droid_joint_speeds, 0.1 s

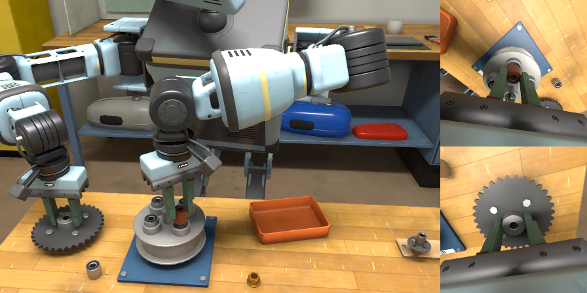R joints 123 48 -94 106 89 -86 50, 507 -230 823, -1 0 -100, 16 -99 0, 38. L joints 144 14 -107 89 -69 79 115, 521 31 910, -1 -1 -100, 72 -69 0, 24. Torso joints 321. Base. Camera 1024 226 1344, -85 -20 -49, -23 97 0

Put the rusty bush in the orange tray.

[0.00, 0.00, 0.00, 0.00, 0.00, 0.00, 0.00, 0.75, -0.07, 0.03, 0.14, -0.01, -0.07, 0.12, -1.03, 1.00, 0.000, 0.000, 0.000, 0.00]
